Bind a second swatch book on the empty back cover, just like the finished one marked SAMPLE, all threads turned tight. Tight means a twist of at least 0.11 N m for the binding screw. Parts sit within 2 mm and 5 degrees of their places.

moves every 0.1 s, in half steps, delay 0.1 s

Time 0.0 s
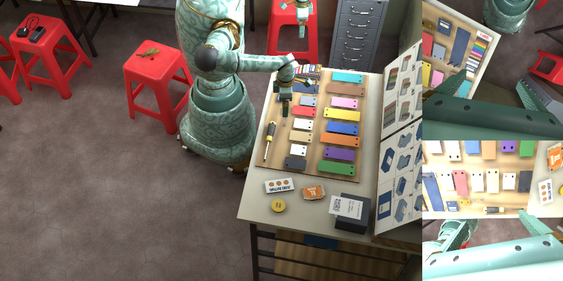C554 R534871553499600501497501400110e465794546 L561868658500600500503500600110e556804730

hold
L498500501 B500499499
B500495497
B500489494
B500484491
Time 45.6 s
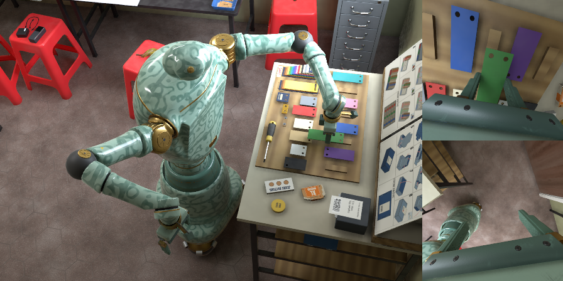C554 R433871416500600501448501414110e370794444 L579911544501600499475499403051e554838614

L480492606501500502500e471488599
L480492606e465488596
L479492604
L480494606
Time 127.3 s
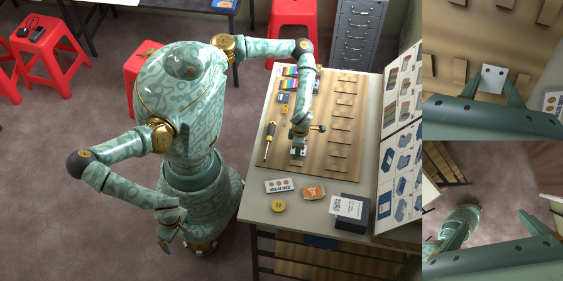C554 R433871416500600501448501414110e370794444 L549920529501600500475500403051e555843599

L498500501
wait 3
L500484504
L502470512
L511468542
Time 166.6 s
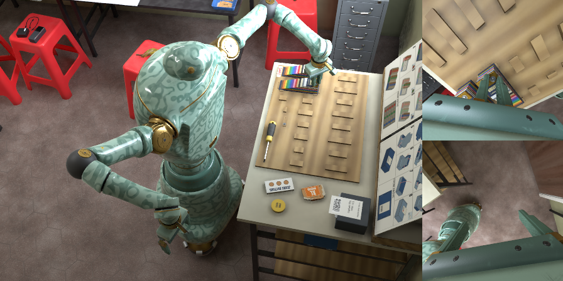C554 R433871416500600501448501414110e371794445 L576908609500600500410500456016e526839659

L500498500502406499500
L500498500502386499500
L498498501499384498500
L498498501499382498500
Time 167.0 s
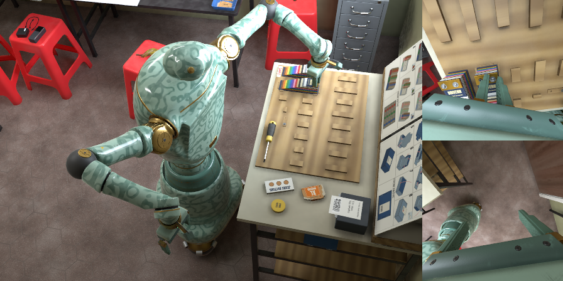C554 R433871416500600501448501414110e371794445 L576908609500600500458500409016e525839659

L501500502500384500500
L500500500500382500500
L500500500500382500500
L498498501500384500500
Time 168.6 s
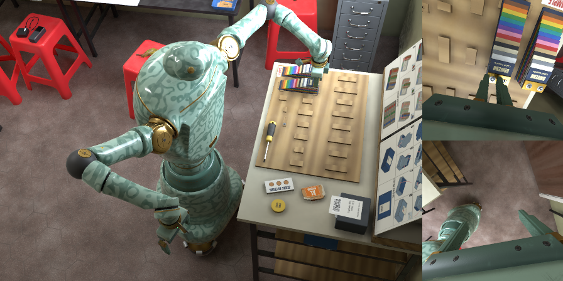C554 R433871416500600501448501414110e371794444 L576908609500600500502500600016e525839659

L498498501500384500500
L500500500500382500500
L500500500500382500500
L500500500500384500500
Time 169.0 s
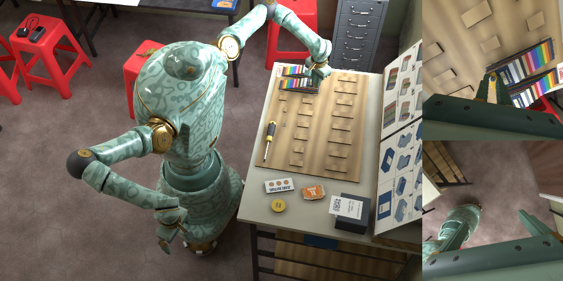C554 R433871416500600501448501414110e371794444 L576908609500600500424500565016e526839659

L500500500499392498490
L500498500499430498500
L500498500
hold
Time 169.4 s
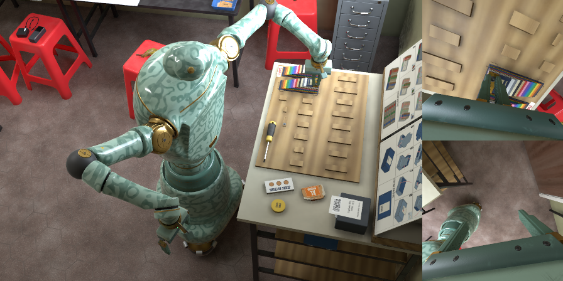C554 R433871416500600501448501414110e371794444 L576908609501600500400501507008e525839659

L500500500500508500500
L500500500500550500500
L500500500500594500500
L500500500500612500500
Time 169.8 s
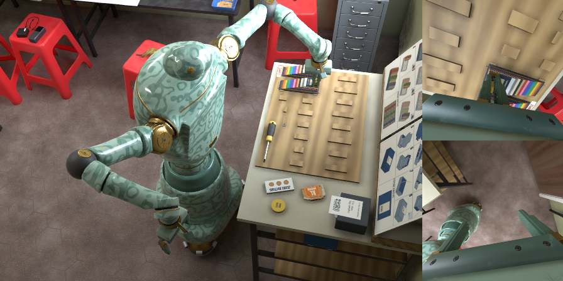C554 R433871416500600501448501414110e371794444 L576908609501600500403501523008e525839659

L500500500500616500500
L498500501500618500500
L498500501500618500500
L498500501500618500500
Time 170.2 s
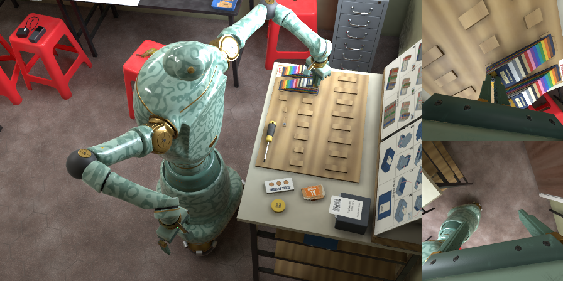C554 R433871416500600501448501414110e371794444 L576908609501600499464501593008e525839660

L498500501500618500500
L498500501500618500500
L498500501502616499500
L498500501502618499500
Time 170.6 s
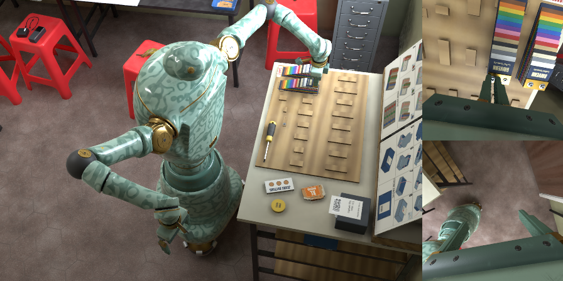C554 R433871416500600501448501414110e371794444 L576908609501600499550500587008e525839660

L501500502501618502500
L501500502501618502500
L501500502500616500500
L500500500499616498500
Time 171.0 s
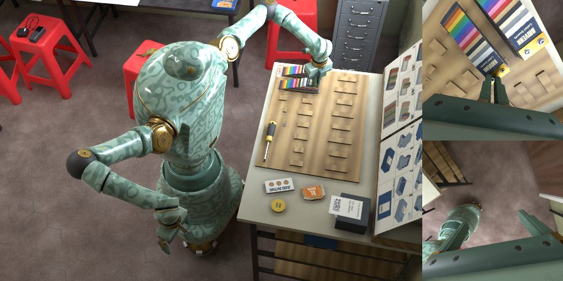C554 R433871416500600501448501414110e371794444 L576908609500600500596500527008e525840659

L501502502499618498500
L501502502502618499500
L501502502502618499500
L501502502500618500500
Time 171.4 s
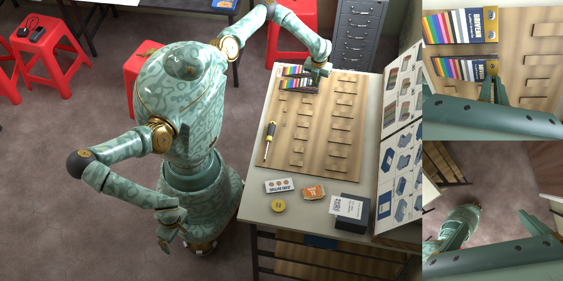C554 R433871416500600501448501414110e371794444 L576908609500600500575500434008e525840659

L501502502500618500500
L502502499500616500500
L502502499500616500500
L502502499499618498500e501494502
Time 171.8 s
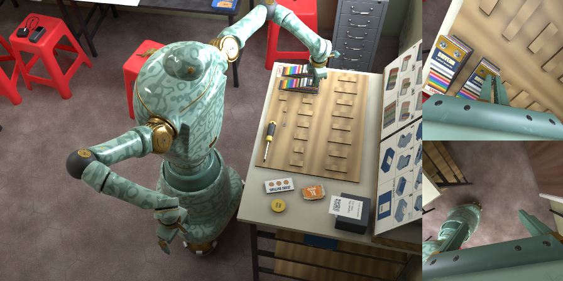C554 R433871416500600501448501414110e371794444 L576908609500600500496500400008e525840659

L500502500499616498500
L500502500500616500500
L500502500500610500500
L500502500500568500500
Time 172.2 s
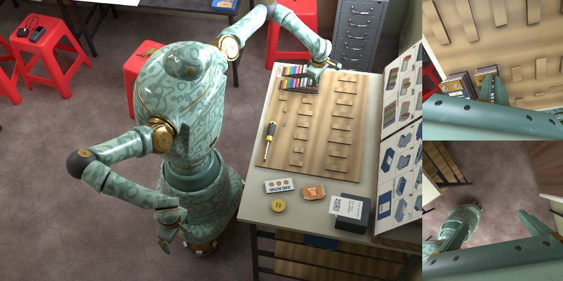C554 R433871416500600501448501414110e371794445 L576908609501600500427501431008e525839659

L500502500500524500500
hold
hold
L499502498500500500508
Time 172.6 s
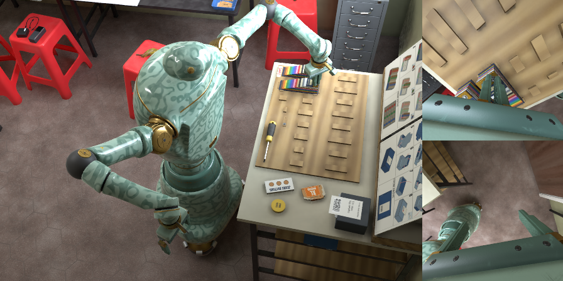C554 R433871416500600501448501414110e371794445 L576908609501600500410501457008e525839659

hold
hold
L500498500
L500498500500490500500
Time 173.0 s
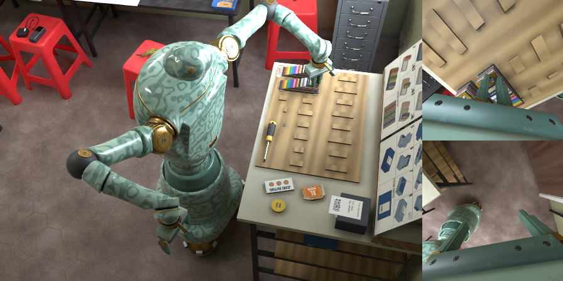C554 R433871416500600501448501414110e371794445 L576908609501600500410501457016e526839659

L501498502500450500500
L501498502500406500500
L500498500500386500500
L500498500499384498500
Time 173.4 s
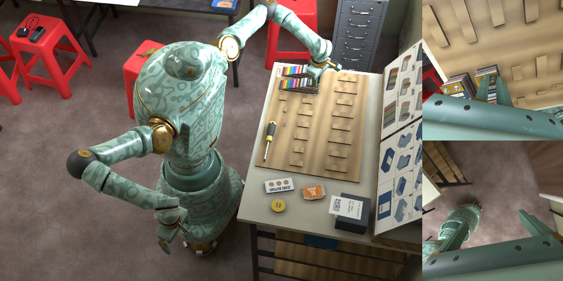C554 R433871416500600501448501414110e371794445 L576908609500600500449500414016e526840659

L498500501499384498500
L498500501500384500500
L500500500500382500500
L500498500500382500500
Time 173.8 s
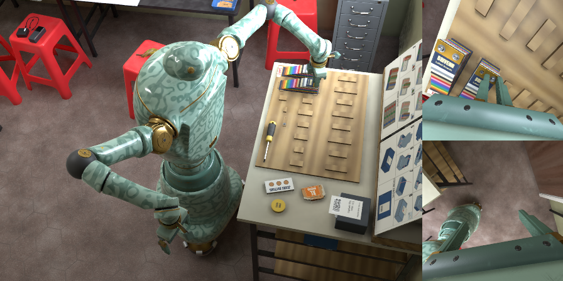C554 R433871416500600501448501414110e371794445 L576908609501600500534500406016e525839659

L498498501500382500500
L498500501500382500500
L500500500500382500500
L500500500500382500500
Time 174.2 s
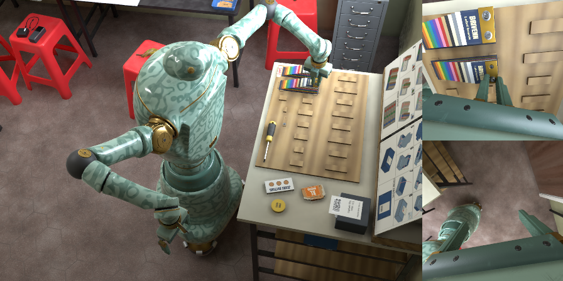C554 R433871416500600501448501414110e371794445 L576908609501600500594499467016e525839659

L500500500500384500500
L498500501500384500500
L498500501500384500500
L500498500500384500500
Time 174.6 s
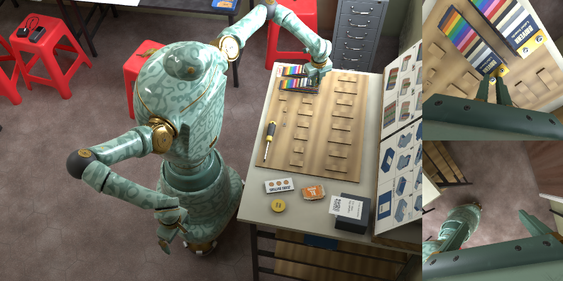C554 R433871416500600501448501414110e371794445 L576908609501600500585499552016e525839659

L499498498500384500500
L499500498500382500500
L500500500500382500500
L500500500499384498500
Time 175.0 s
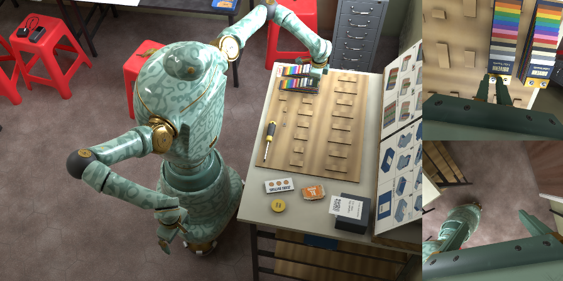C554 R433871416500600501448501414110e371794445 L576908609500600500514500599016e526840659

L500500500499382498500
L498498501500384500500
L500498500498384501500
L500500500500382500500
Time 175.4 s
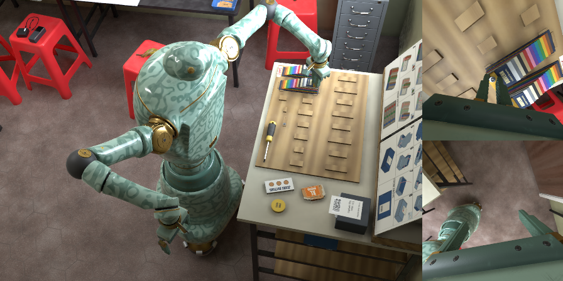C554 R433871416500600501448501414110e371794445 L576908609500600500432501574016e525840659

L500500500500384500500
L500500500500390500491
L500500500500432500500
L500500500500476500500
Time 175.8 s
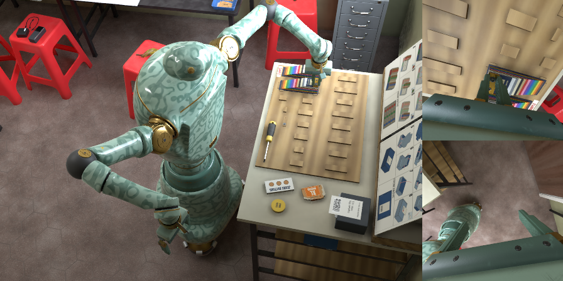C554 R433871416500600501448501414110e371794445 L576908609500600500401500512012e526840659

L500498500
L500498500499508498500
L500498500499550498500
L500500500500594500500
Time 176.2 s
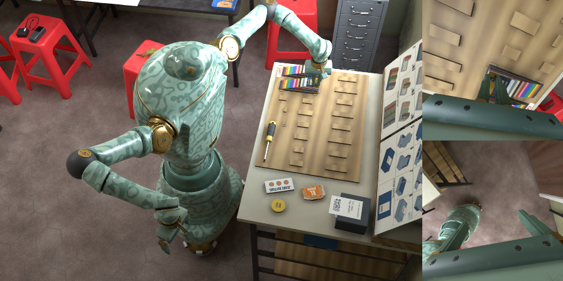C554 R433871416500600501448501414110e371794445 L576908609501600499403501523008e525839659

L499502503501614502500
L501502502500616500500
L501502502500618500500
L501502502500618500500
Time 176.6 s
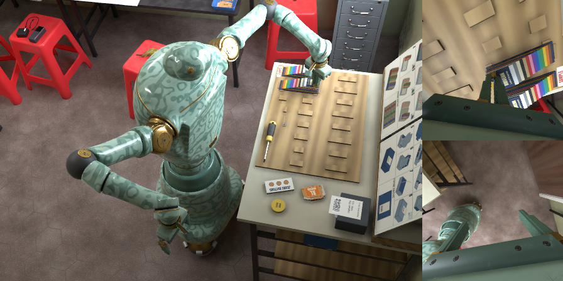C554 R433871416500600501448501414110e371794445 L576908609501600499445501584008e525839659

L501502502500618500500
L500502500500618500500
L500502500500616500500
L500502500500616500500
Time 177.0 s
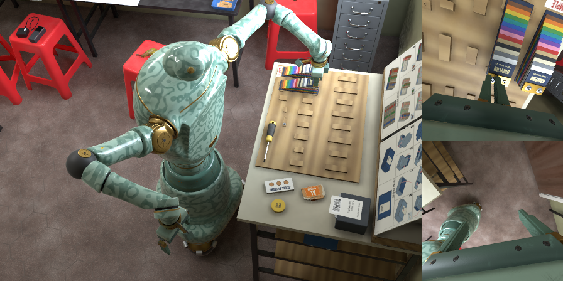C554 R433871416500600501448501414110e371794445 L576908609500600499541500591008e525840660

L502502499500618500500e503496501
L502502499500616500500
L502502499500616500500
L500502500500618500500
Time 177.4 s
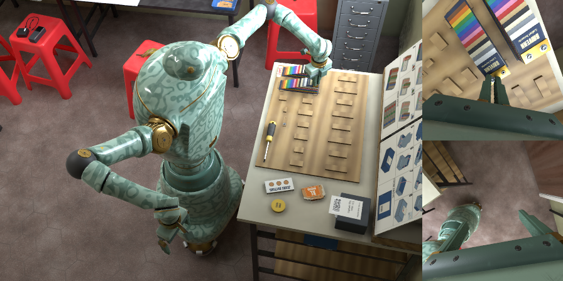C554 R433871416500600501448501414110e371794444 L576908609500600500596500526008e526839659

L500502500499618498500
L499502498499618498500
L499502498500618500500
L499502498500618500500
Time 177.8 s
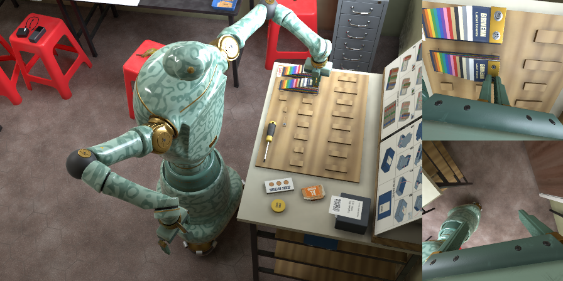C554 R433871416500600501448501414110e371794444 L576908609501600500581499442008e525839659

L499502498500618500500
L500502500500618500500
L500502500500616500500
L498502501500616500500
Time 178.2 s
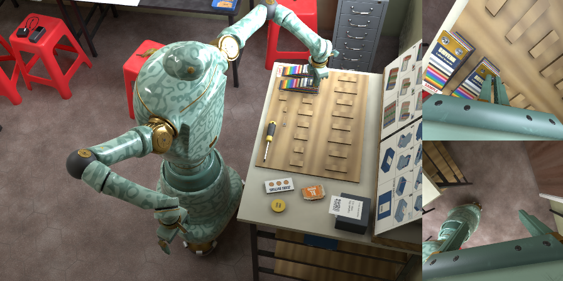C554 R433871416500600501448501414110e371794444 L576908609501600500506500400008e526839659

L498502501500618500500
L498502501500618500500
L498502501500616500500
L498502501500610500500
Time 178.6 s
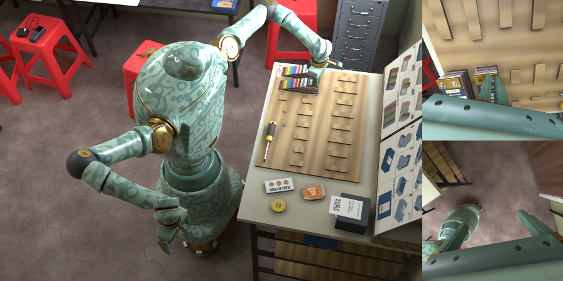C554 R433871416500600501448501414110e371794444 L576908609501600500427500432008e525839659

L498502501500568500500
L498502501500524500500
hold
hold
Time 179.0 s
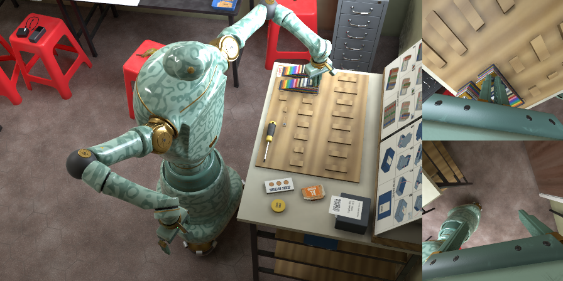C554 R433871416500600501448501414110e371794444 L576908609501600499409501458008e525839659

L499502503501498502508
hold
L500502500500490500500
L500498500500450500500
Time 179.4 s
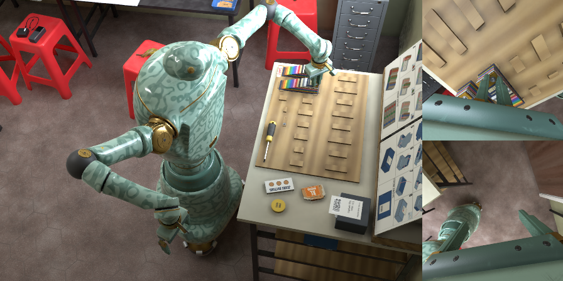C554 R433871416500600501448501414110e371794444 L576908609500600500411500455016e526840659

L500496500500408500500
L500498500500390500500
L500500500500384500500
L498500501500382500500
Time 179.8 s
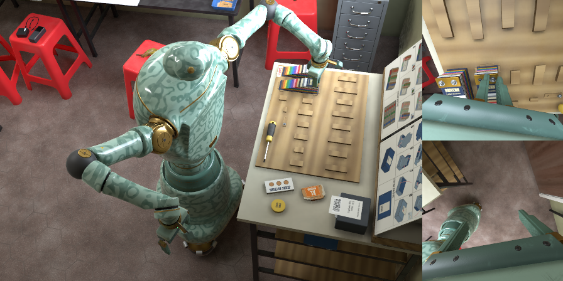C554 R433871416500600501448501414110e371794444 L576908609500600500466500406016e526840659

L498498501500384500500
L500498500500386500500
L500500500500384500500
L500500500500384500500
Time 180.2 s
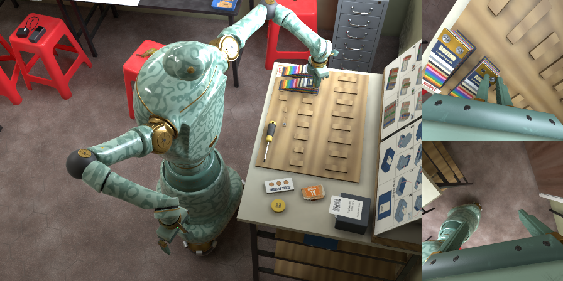C554 R433871416500600501448501414110e371794444 L576908609500600499552499414016e525840659

L498500501500386500500
L498500501500386500500
L498500501500384500500
L500500500501384502500
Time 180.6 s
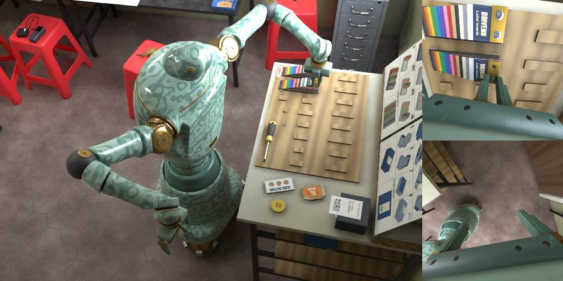C554 R433871416500600501448501414110e371794444 L576908609501600499599499483016e525839660

L500500500501384502500
L500498500500384500500
L500498500500384500500
L498500501500384500500
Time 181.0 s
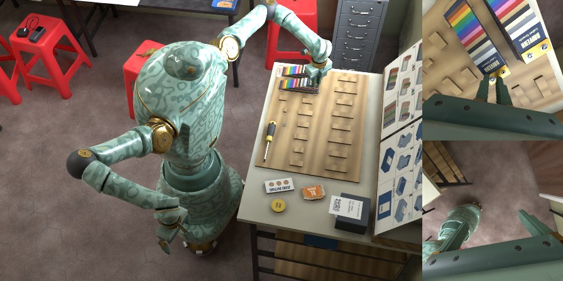C554 R433871416500600501448501414110e371794444 L576908609500600500576500565016e525840659

L499500498500386500500
L500500500500384500500
L500500500500390500491
L498500501500434500500
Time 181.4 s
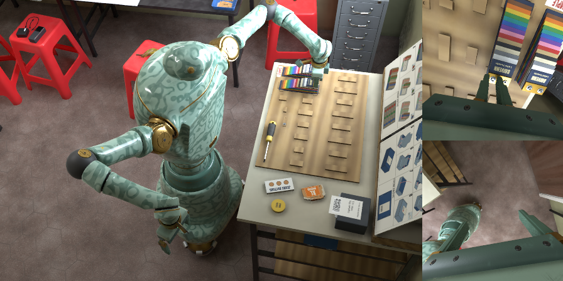C554 R433871416500600501448501414110e371794444 L576908609500600500501500600012e526840659

L498498501500476500500
hold
L500498500500508500500
L500500500500550500500
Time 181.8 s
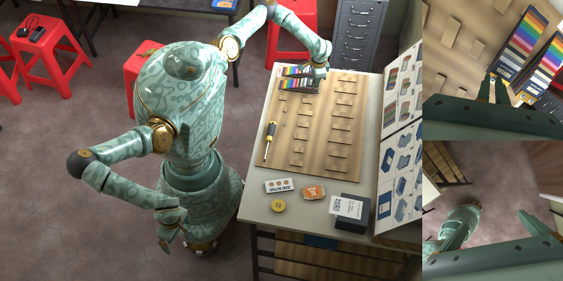C554 R433871416500600501448501414110e371794444 L576908609500600500493500600012e526840659

L500500500500592500500
L500500500500610500500
L500500500500614500500
L500500500500616500500
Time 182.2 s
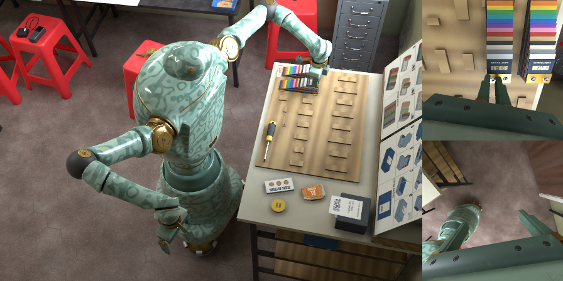C554 R433871416500600501448501414110e371794444 L576908609500600500564500577012e525840659

L500500500500616500500
L501500502500616500500
L501500502500616500500
L500500500500616500500
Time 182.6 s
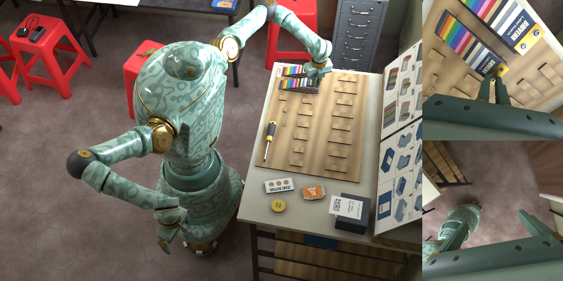C554 R433871416500600501448501414110e371794444 L576908609500600500600500501012e525840659

L500500500500616500500
L500500500500616500500
L500500500499614498500
L501500502499614498500
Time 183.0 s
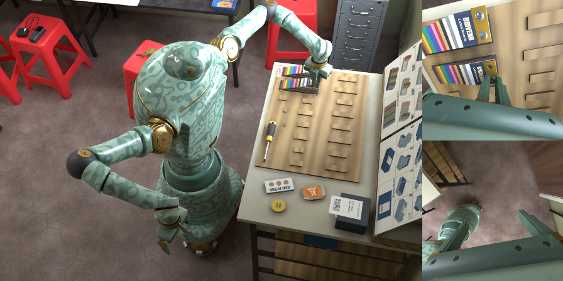C554 R433871416500600501448501414110e371794444 L576908609500600500565500424012e525840659

L501500502500616500500
L502500499500614500500
L502500499500616500500
L502500499499618498500
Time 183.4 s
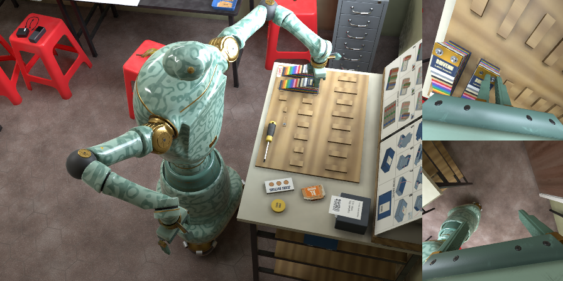C554 R433871416500600501448501414110e371794444 L576908609500600500483500401012e526841659

L502500499499616498500
L502500499500614500500
L502500499500608500500
L500500500500568500500
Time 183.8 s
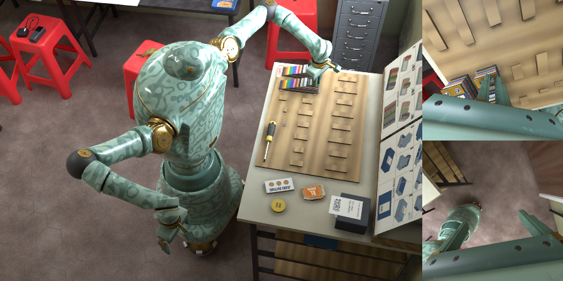C554 R433871416500600501448501414110e371794444 L576908609500600500415500447012e526841659

L498500501500524500500
hold
hold
L500500500500500500510
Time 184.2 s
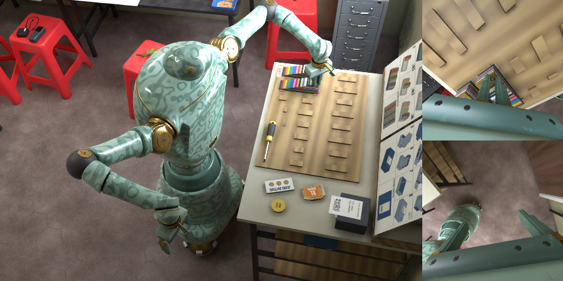C554 R433871416500600501448501414110e371794444 L576908609500600500410500457012e525841659

L500500500500500500505
L500498500500500500503
L498494501
L497488499
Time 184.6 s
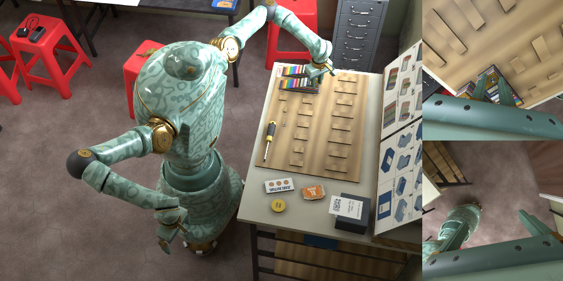C554 R433871416500600501448501414110e371794444 L576908609500600500410500457026e525841659

L494482494500498500500
L485480485500496500500
L467492463500486500500
L452506444500474500500
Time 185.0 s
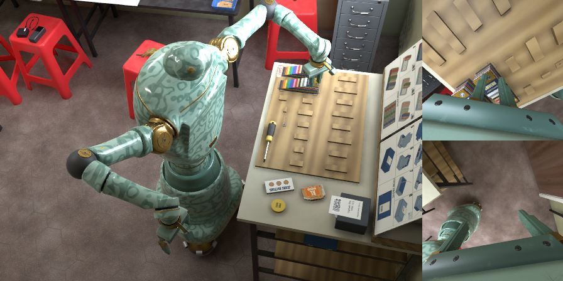C554 R433871416500600501448500414110e371794444 L573905605501600500412501452026e526840659

L446512438500468500500
L450512445500468500500
L452512449500466500500
L455512449498464501500
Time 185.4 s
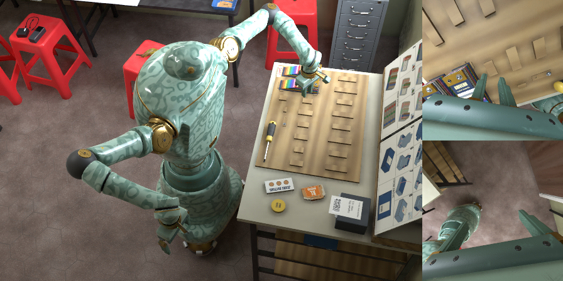C554 R433871416500600501448500414110e371794444 L562908592501600500427501432026e528847656

L458512452498464501500
L457512453500464500500
L456510451500464500500
L455510449500464500500
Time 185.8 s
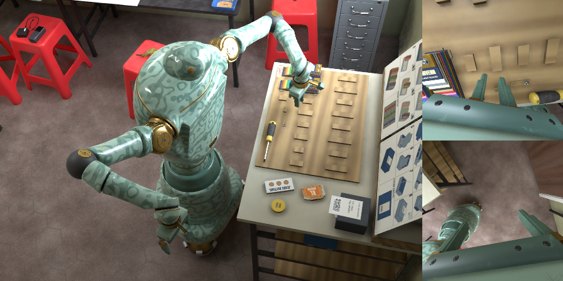C554 R433871416500600501448500414110e371794444 L552911581501600500447500415026e532854651

L453512446500466500500
L449514443500466500500
L451514447500472500500
L456514451500478500500
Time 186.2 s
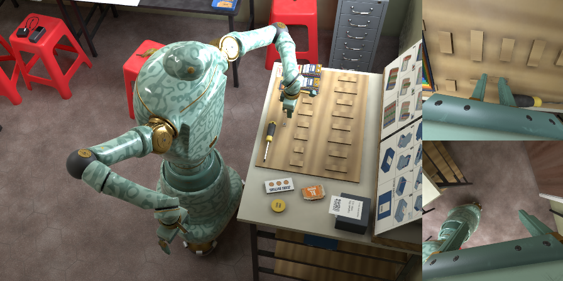C554 R433871416500600501448500414110e371794444 L542914569501600500470501405026e536863641

L471514468498488501500
L485516485
L494514497500498500500
L497508499
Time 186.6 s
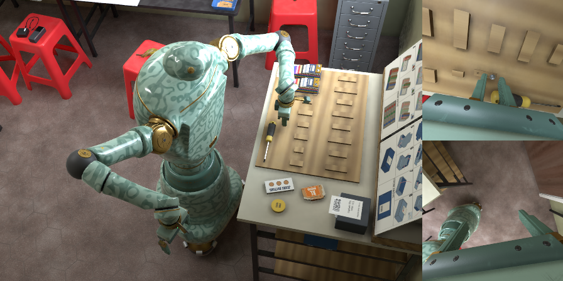C554 R433871416500600501448500414110e371794444 L538917565501600500475500403026e537867637

hold
L500500500
hold
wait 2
L499504503500500500492
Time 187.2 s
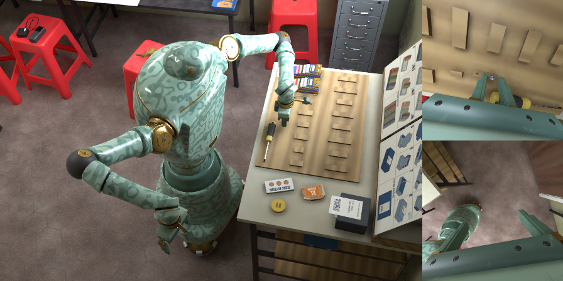C554 R433871416500600501448501414110e371794444 L538917565501600500475500403026e537867637

L499508503
L499508503
L498508501
L500506500
